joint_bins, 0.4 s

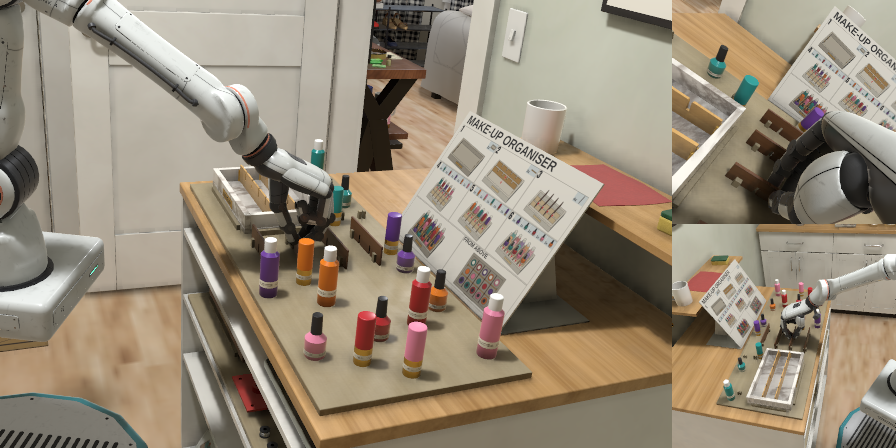R joints -3 0 123 32 26 -58, 591 102 55, 5 3 -100, 91 40 6, 0, tips 21 56 176, 34 77 178, 9 78 178, -14 57 91, -30 56 82. Torso joints 361. Camera 702 -1221 668, -3 92 -40, 99 7 8

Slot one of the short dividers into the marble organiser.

128 125 125 119 133 135 0 128 127 128 128 128 128 128 128 128 128 129 124 128 129 125 128
